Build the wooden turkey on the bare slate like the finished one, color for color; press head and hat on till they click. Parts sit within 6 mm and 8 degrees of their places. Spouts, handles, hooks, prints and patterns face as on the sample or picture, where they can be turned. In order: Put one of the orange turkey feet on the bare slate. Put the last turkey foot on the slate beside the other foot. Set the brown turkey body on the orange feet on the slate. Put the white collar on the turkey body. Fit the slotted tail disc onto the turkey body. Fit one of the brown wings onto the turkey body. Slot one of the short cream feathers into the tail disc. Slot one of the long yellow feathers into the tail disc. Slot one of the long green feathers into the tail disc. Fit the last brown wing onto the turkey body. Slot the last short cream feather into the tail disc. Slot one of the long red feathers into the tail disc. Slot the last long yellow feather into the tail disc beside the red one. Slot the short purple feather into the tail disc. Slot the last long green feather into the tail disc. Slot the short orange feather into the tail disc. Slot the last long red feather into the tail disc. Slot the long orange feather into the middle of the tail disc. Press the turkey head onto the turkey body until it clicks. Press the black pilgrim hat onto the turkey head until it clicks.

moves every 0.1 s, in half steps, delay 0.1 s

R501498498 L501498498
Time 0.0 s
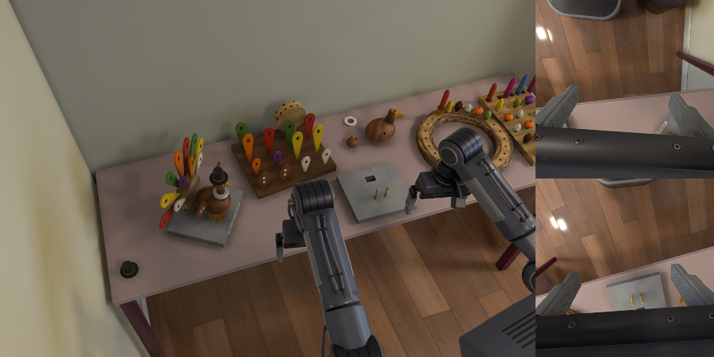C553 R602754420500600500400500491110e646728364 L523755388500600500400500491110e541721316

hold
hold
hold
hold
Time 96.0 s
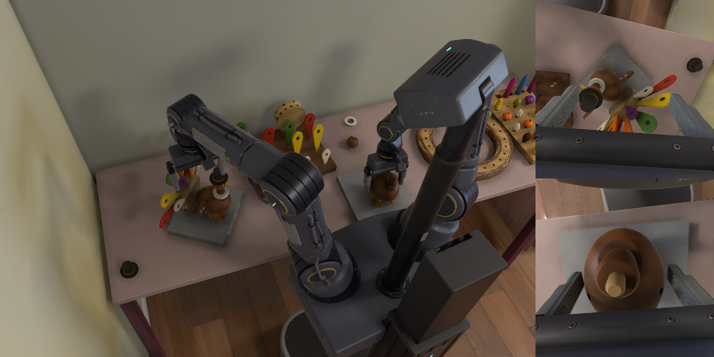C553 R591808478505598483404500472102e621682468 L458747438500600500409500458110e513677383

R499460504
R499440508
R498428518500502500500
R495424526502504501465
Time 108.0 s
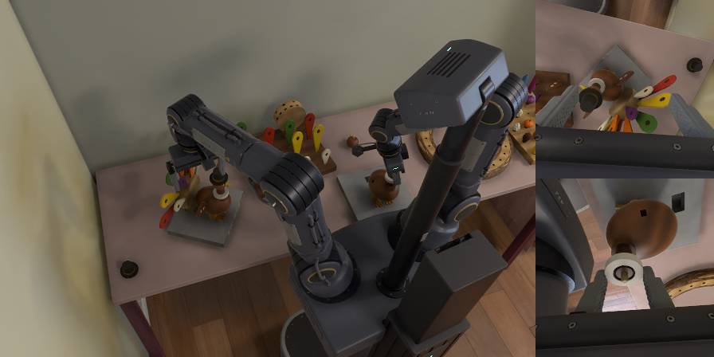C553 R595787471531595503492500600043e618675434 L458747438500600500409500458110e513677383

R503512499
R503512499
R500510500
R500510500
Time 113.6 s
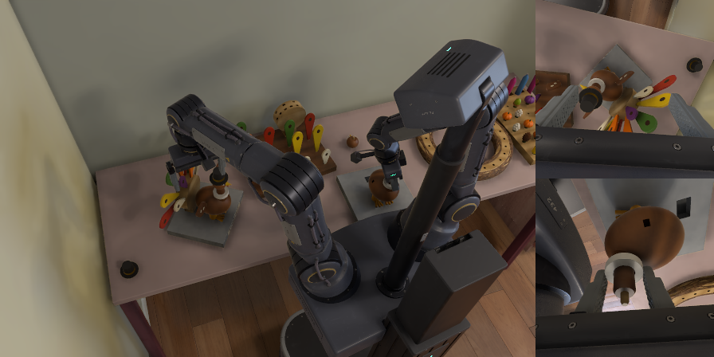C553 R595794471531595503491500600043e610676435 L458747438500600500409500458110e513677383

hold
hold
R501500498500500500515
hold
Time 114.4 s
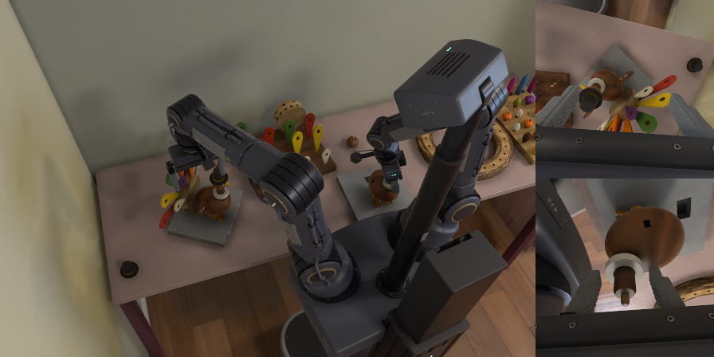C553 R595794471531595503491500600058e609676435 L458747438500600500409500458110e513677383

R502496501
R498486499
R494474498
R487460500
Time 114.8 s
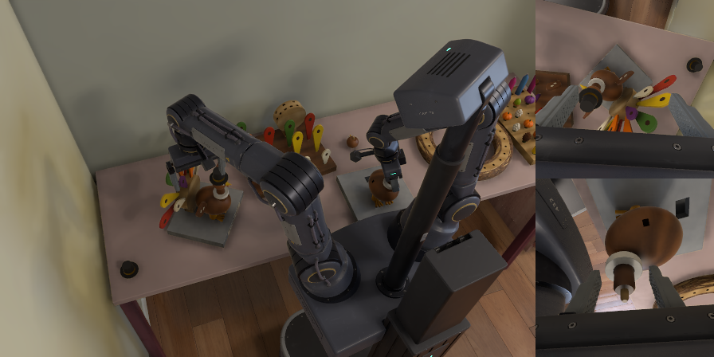C553 R594791471531595503492500600058e613676434 L458747438500600500409500458110e513677383

R476450507499498504500
R464450525497496508500
R450460546496494511500
R438474563497490516500
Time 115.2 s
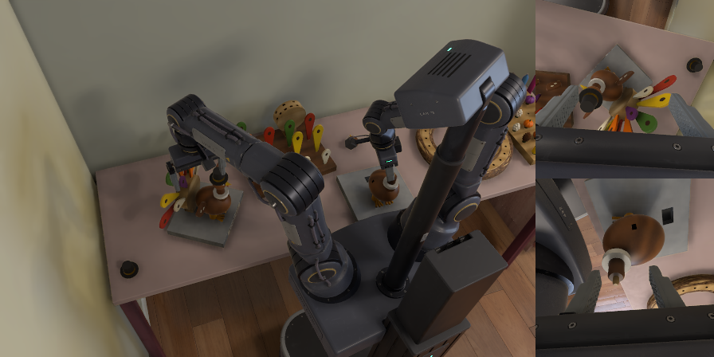C553 R586781477526597502489501599058e617675436 L458747438500600500409500458110e513677383

R432484574496488518500
R431490577495488520500
R430492579495488521500
R432494580495488521500
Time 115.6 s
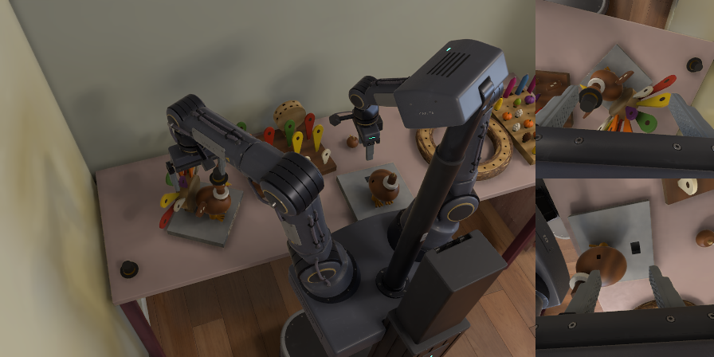C553 R570778494512599499479503598058e606677444 L458747438500600500409500458110e513677383

R431494582497488522500
R429494581497488522500
R432494578495488521500
R432494580495488521500
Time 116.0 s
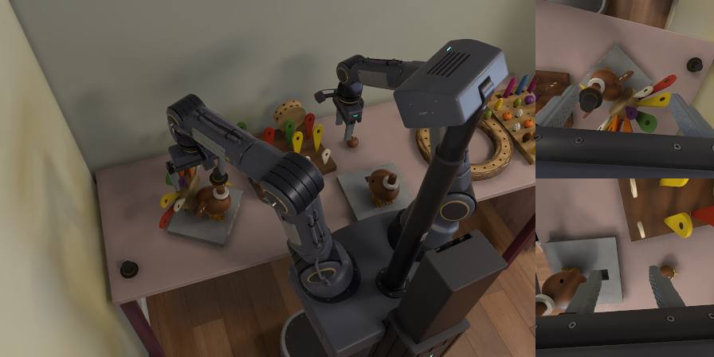C553 R555777512496600496470503595058e597682457 L458747438500600500409500458110e513677383

R432492578497490522500
R432492578497490520500
R434492581496490518500
R436494581497492516500
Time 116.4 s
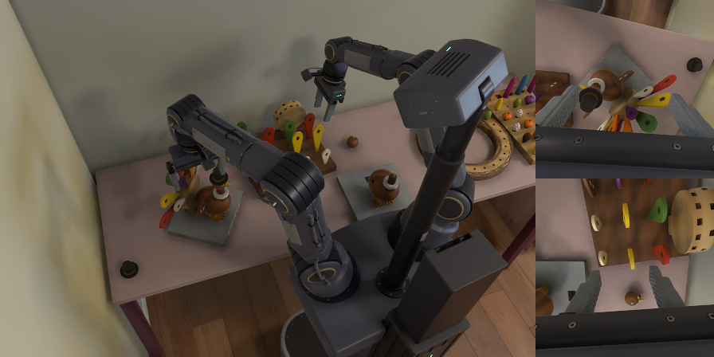C553 R540776530483598491462502592058e589691473 L458747438500600500409500458110e513677383

R443494579497494514500
R449496580499496508500
R457504570501498504500
R469514546
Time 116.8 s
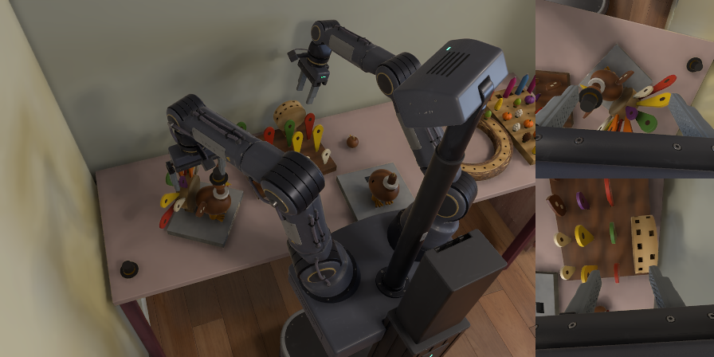C553 R528776547477597489459501591058e581706487 L458747438500600500409500458110e513677383

R480520527
R488520509
R496518499
R499510497
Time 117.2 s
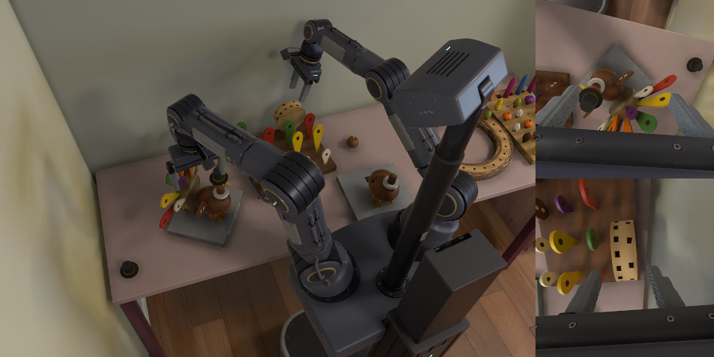C553 R525780551477597489459500591058e579712490 L458747438500600500409500458110e513677383

hold
hold
hold
hold
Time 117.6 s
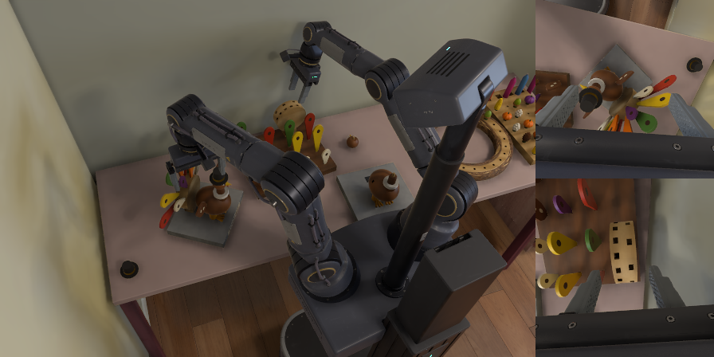C553 R525781551477597489459500591058e579712490 L458747438500600500409500458110e513677383

hold
R504498499
hold
hold
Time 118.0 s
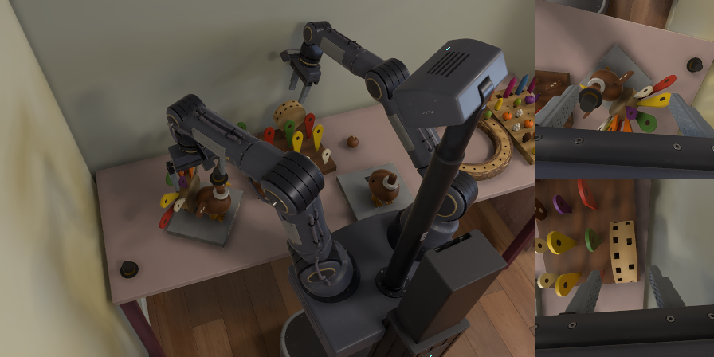C553 R525781551477597490459500591058e579712490 L458747438500600500409500458110e513677383

hold
hold
hold
hold
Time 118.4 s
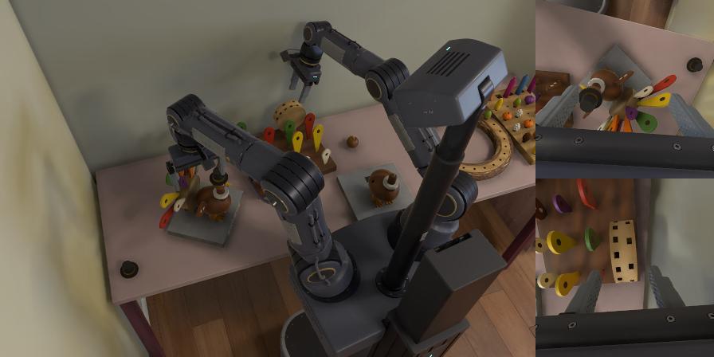C553 R525781551477597490459500591058e579712490 L458747438500600500409500458110e513677383

hold
hold
hold
hold
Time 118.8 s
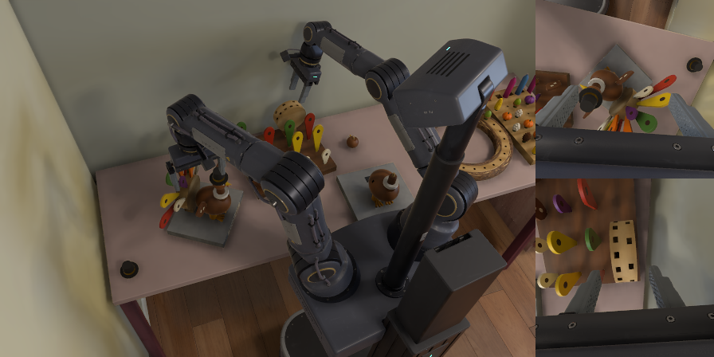C553 R525781551477597490459500591058e579712490 L458747438500600500409500458110e513677383

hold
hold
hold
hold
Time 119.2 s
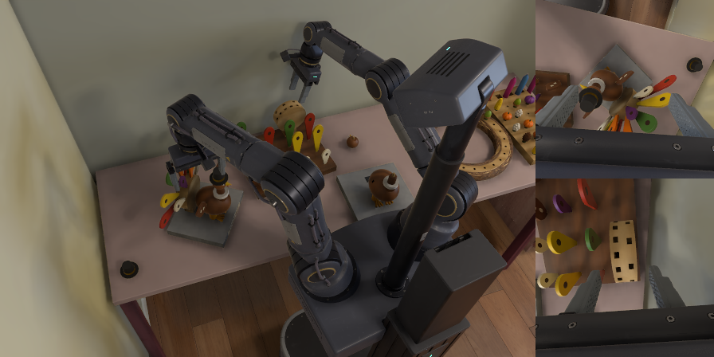C553 R525781551477597490459500591058e579712490 L458747438500600500409500458110e513677383

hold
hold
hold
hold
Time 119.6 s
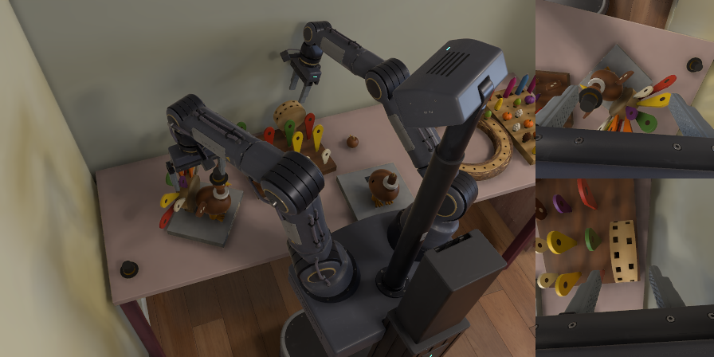C553 R525781551477597490459500591058e579712490 L458747438500600500409500458110e513677383

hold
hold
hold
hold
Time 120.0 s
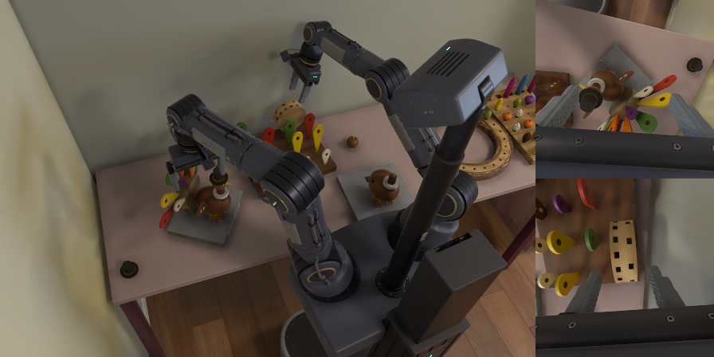C553 R525781551477597490459500591058e579712490 L458747438500600500409500458110e513677383

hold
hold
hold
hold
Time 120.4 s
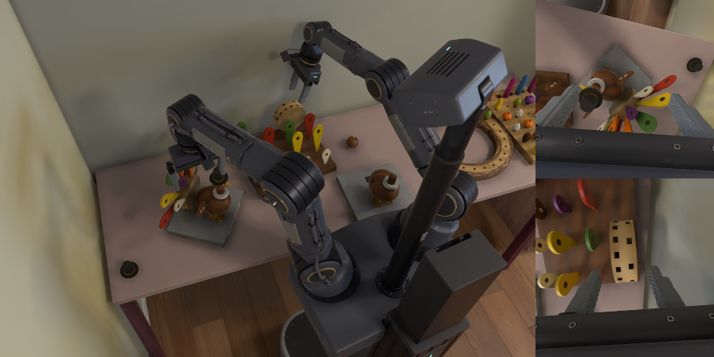C553 R525781551477597490459500591058e579712490 L458747438500600500409500458110e513677383

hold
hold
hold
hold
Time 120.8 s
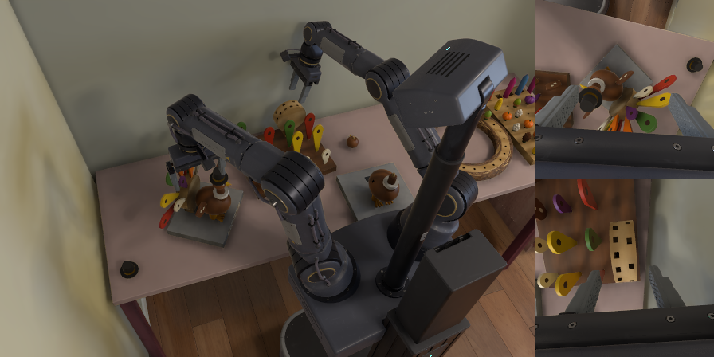C553 R525781551477597490459500591058e579712490 L458747438500600500409500458110e513677383

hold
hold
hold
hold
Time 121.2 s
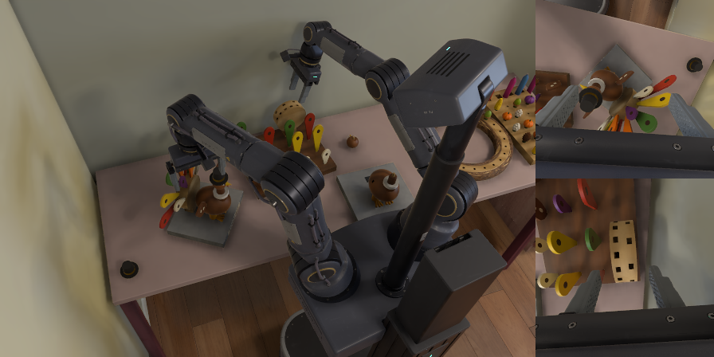C553 R525781551477597490459500591058e579712490 L458747438500600500409500458110e513677383

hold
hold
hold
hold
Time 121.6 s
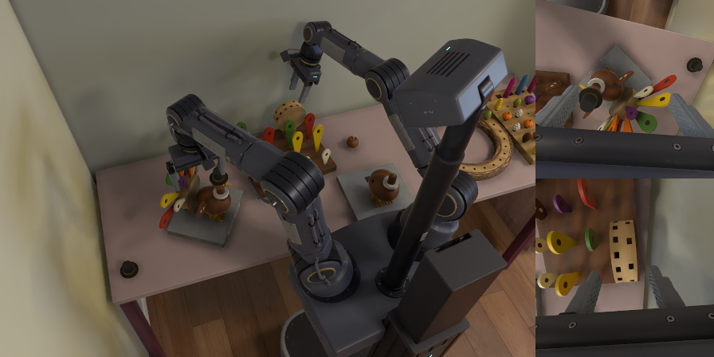C553 R525781551477597490459500591058e579712490 L458747438500600500409500458110e513677383

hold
R501508496
R498520495
R494532494
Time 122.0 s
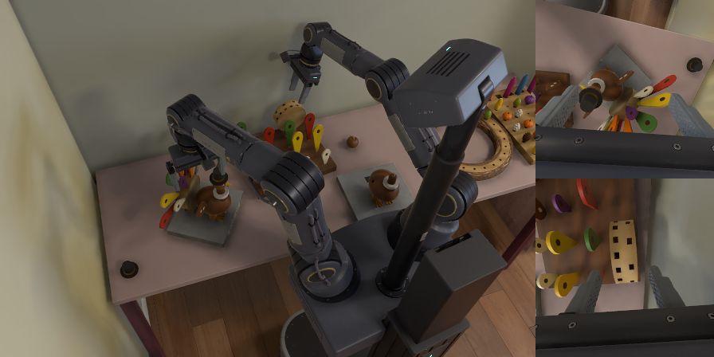C553 R524783551477597490459500591058e578712490 L458747438500600500409500458110e513677383

R491542495
R489548494
R491544495
R494536494
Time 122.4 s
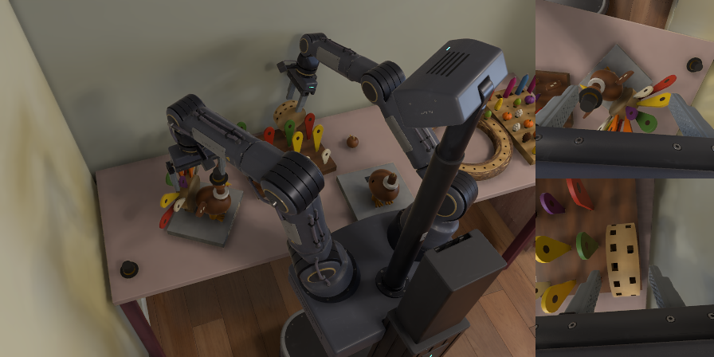C553 R522793550477597489459500591058e576715491 L458747438500600500409500458110e513677383

R498524495
R499510497
hold
hold
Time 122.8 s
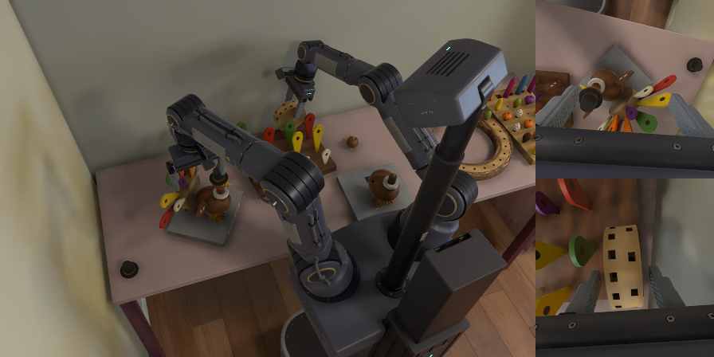C553 R521796549477597490459500591058e575717492 L458747438500600500409500458110e513677383

R503498499500500500460
R503498499500500500460
R503498499500500500460
hold
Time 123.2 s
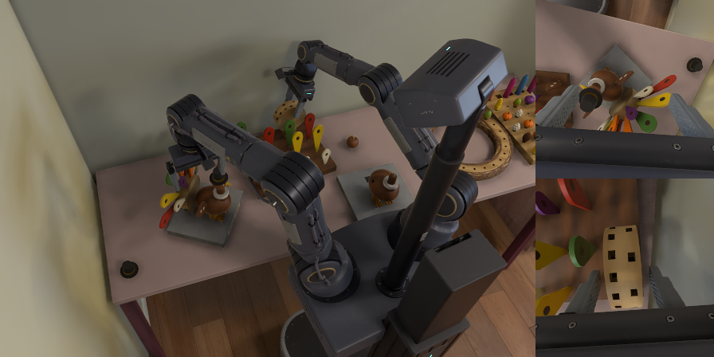C553 R521796549477597489459500591047e575717492 L458747438500600500409500458110e513677383

R503498499500500500460
R503500499500500500464
R503498499
R503488499
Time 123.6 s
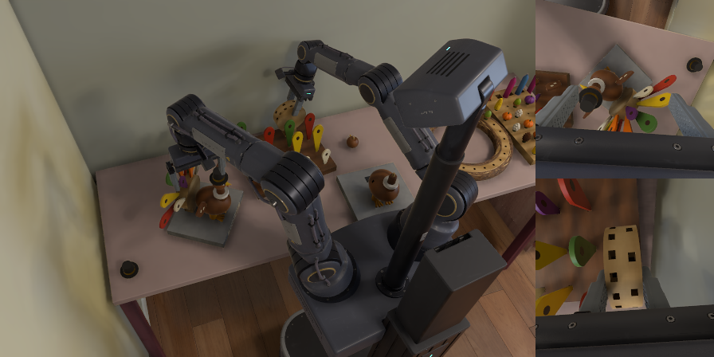C553 R521796549477597489459500591036e575717492 L458747438500600500409500458110e513677383

R503472499
R503446499
R503424499
R503402499
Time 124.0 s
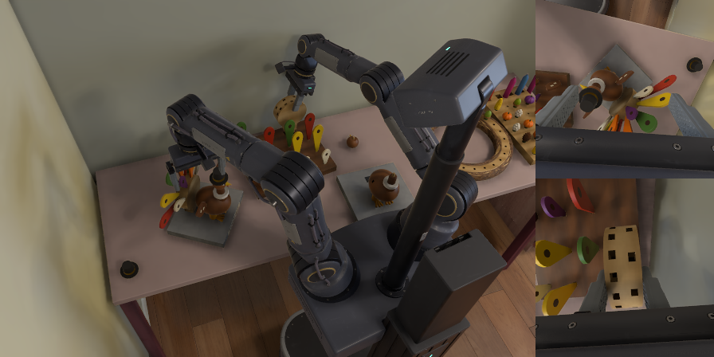C553 R521786549477597490459500591036e577714490 L458747438500600500409500458110e513677383

R501394498
R501392498
R505400493
R516418478
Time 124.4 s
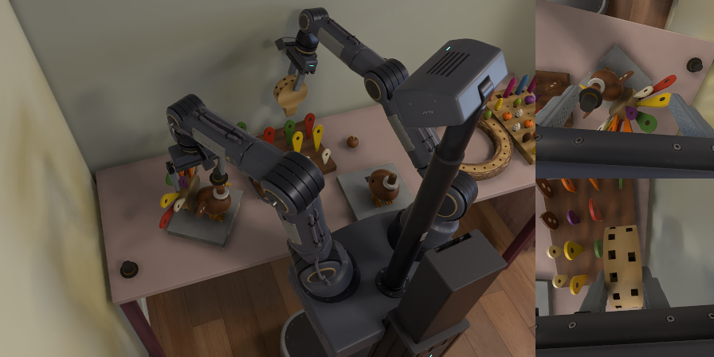C553 R521763549477597489459500591036e578711490 L458747438500600500409500458110e513677383

R528442463
R540466446502496501500e529430447
R548486436502490501500e537428437
R548496443503480499500e538444452
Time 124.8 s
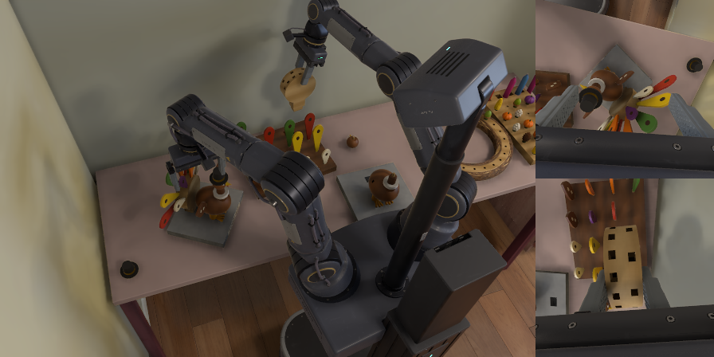C553 R529755538477597490456499590036e585696478 L458747438500600500409500458110e513677383

R542500460505472498500
R536500470508466496500
R532498475508462496500
R528498480507464498500
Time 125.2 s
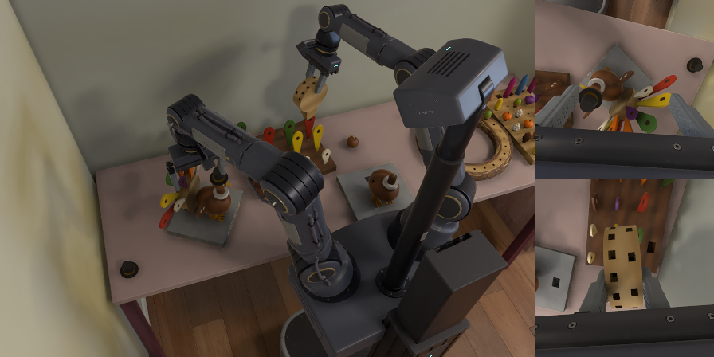C553 R537755531482598489435496576036e592690472 L458747438500600500409500458110e513677383

R527498482507464498500
R527498482508464496500
R528498480508464496500
R528498480509462499500
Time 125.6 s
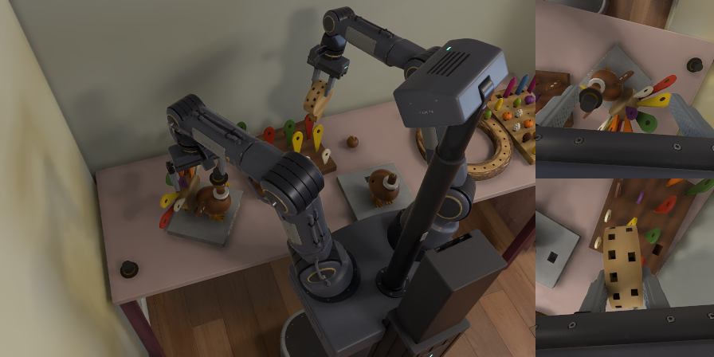C553 R542755527487599491416494554036e597686470 L458747438500600500409500458110e513677383

R527498482509462499500
R527498482508464496500
R527498482506464496500
R527498482506464496500
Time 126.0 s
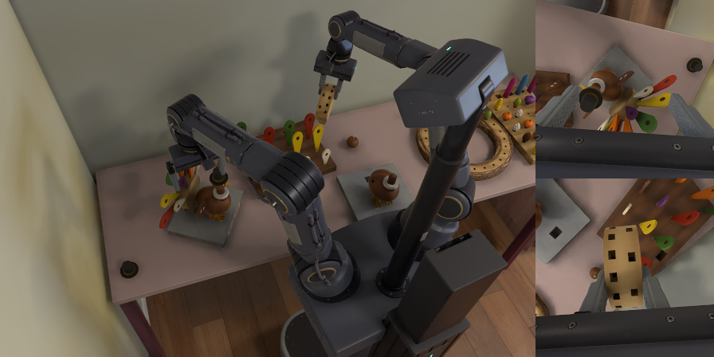C553 R548755523491599493404493528036e602684467 L458747438500600500409500458110e513677383

R527498482505464498500
R527498482503462497500
R528498480504462495500
R528498480504464495500
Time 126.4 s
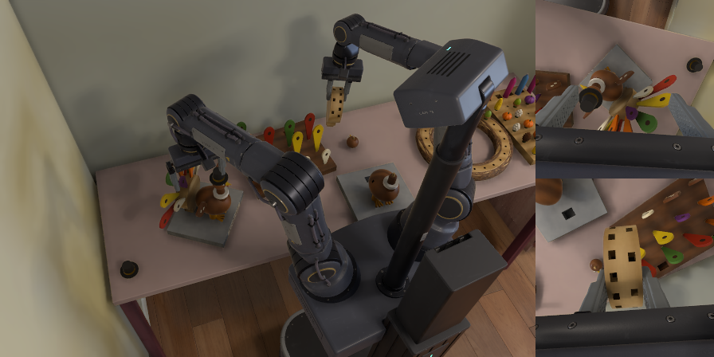C553 R554755519496600495400496499036e607682465 L458747438500600500409500458110e513677383

R527498482501462496500
R527498482501464496500
R527498482502464494500
R527496482502462494500
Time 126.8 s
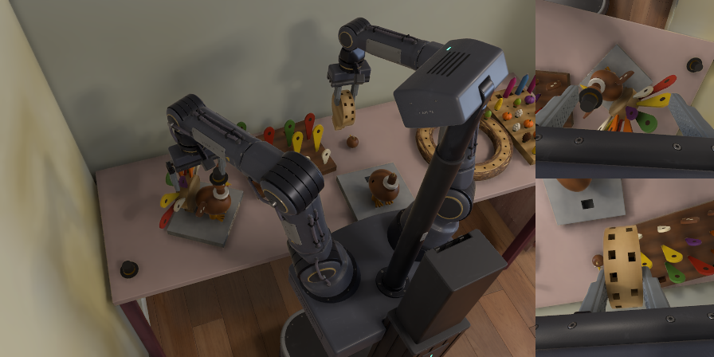C553 R559755515501600496404499471036e613680463 L458747438500600500409500458110e513677383

R527498482502462494500
R528500480502464494500
R526500481501464496500
R526500481501462496500
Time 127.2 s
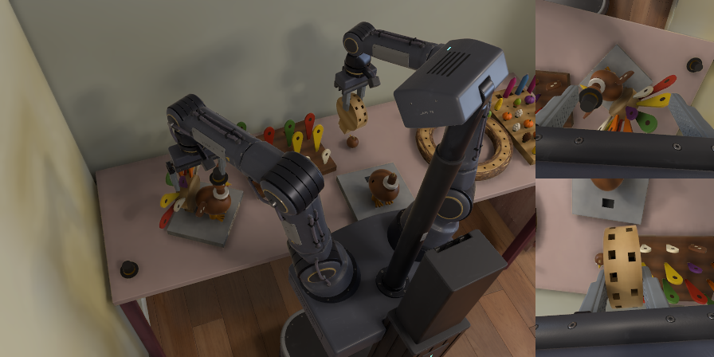C553 R565756511505600498417503445036e618679460 L458747438500600500409500458110e513677383

R525504483500464494500
R525508483500462494500
R523508483498464495500
R523510483498464495500
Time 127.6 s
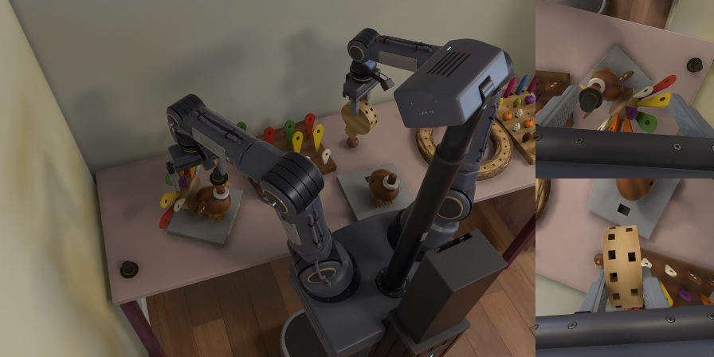C553 R570757508510600500436506423036e622679459 L458747438500600500409500458110e513677383

R523514483498464493500
R521516482496462492500
R521514482496464492500
R521514482496464492500
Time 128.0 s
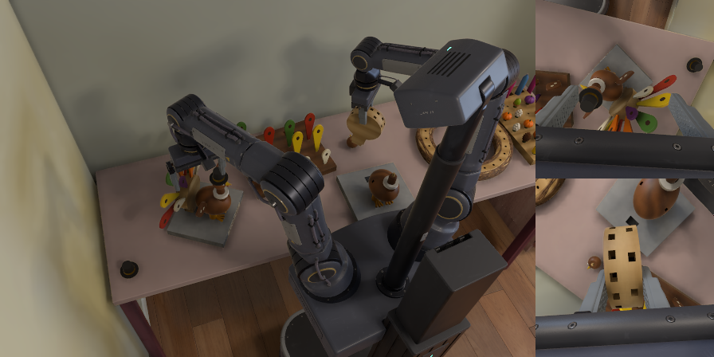C553 R574761504515599501461507408036e625679458 L458747438500600500409500458110e513677383

R520516484496464494500
R520516484496464494500
R520514484496464492500
R521516482496462492500
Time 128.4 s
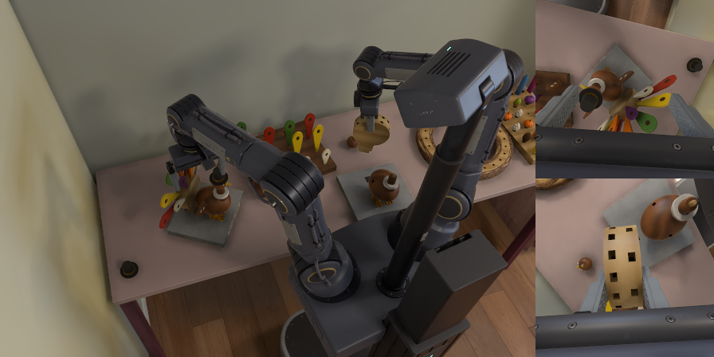C553 R579765501520598503488505401036e627679457 L458747438500600500409500458110e513677383

R521518482496462492500
R520522484496464492500
R520530486496466494500
R517546487496472494500
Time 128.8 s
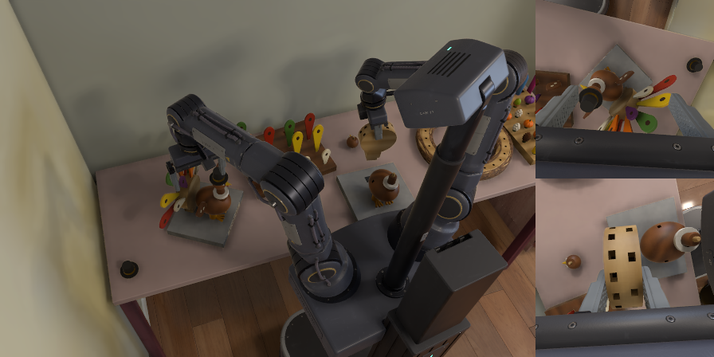C553 R583770498524597506517502401036e628679457 L458747438500600500409500458110e513677383

R512560489498478495500
R506570494499488497500e466502513
R503572497500496500500
R503552497
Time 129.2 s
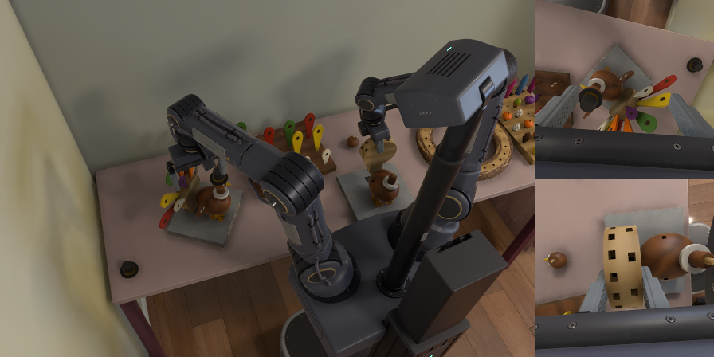C553 R584786496525596507527500404036e621679461 L458747438500600500409500458110e513678383

R503530497
R503514499
hold
hold
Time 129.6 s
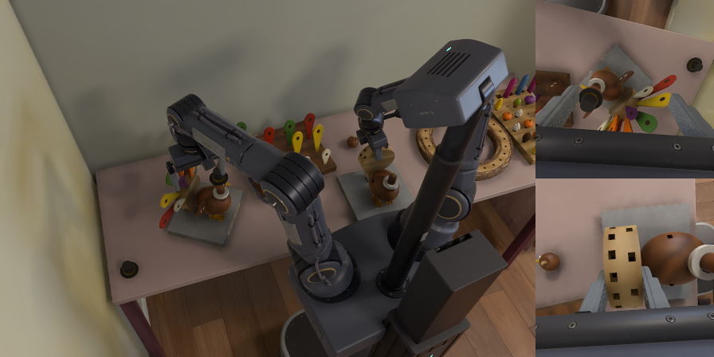C553 R585790496525597507527500404036e619680462 L458747438500600500409500458110e513677383

hold
R501498498
hold
hold
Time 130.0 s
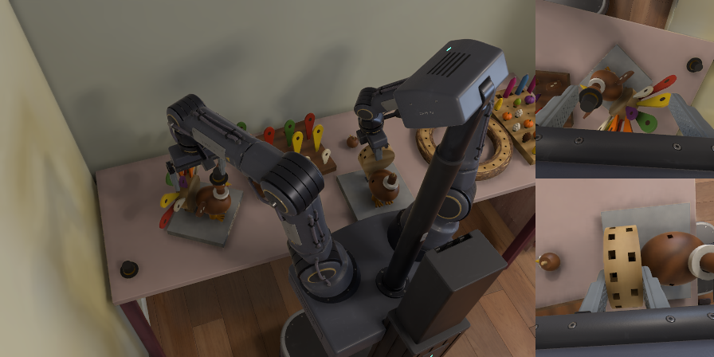C553 R584790496525597507527500404036e619680462 L458747438500600500409500458110e513677383

hold
hold
hold
R501504498500498500500
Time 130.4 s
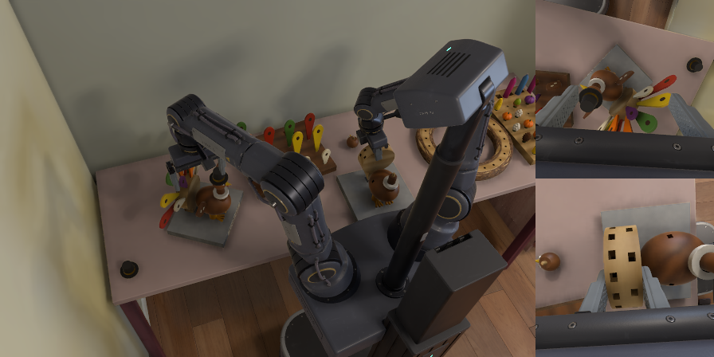C553 R584790496525597507527500404036e619680462 L458747438500600500409500458110e513677383

R501508498
R503510499
R503510499
R501510498
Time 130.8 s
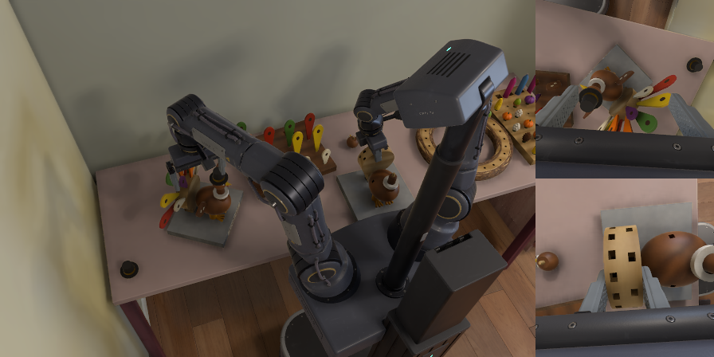C553 R584793496525597507528500404036e617680463 L458747438500600500409500458110e513677383

R501508498
R503508499
R503510499
R503510499
